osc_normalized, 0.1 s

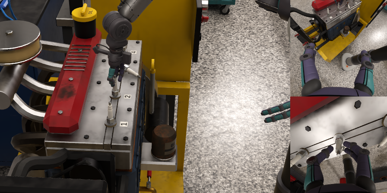R 329 -448 53, 4 -4 -100, -89 -46 -2, 19, tips 0 -15 95, 8 14 96, -8 15 96. L 327 62 253, -2 -76 -65, -100 2 1, 83, tips 0 50 96, 8 -49 97, -8 -49 97. Camera 1011 414 789, -55 -60 -58, -74 67 1

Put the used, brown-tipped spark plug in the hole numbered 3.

[0.001, 0.000, 0.071, 0.000, 0.000, 0.000, 0.42, 0.000, 0.000, 0.000, 0.000, 0.000, 0.000, 0.000, 0.006, 0.006, 0.000, 0.000, 0.000, 0.000, 0.000, 0.000, -1.00, 0.000, 0.000, 0.000, 0.000, 0.000, 0.000, 0.000, 0.000, 0.000]
